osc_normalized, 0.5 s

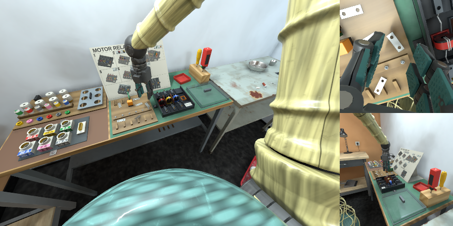R 643 3 94, 0 0 -100, -49 -87 0, 44. Camera 127 -18 482, 66 -15 -74, -22 -98 0

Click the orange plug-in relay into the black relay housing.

[0.013, 0.350, -0.005, 0.006, -0.003, 0.551, 0.22]
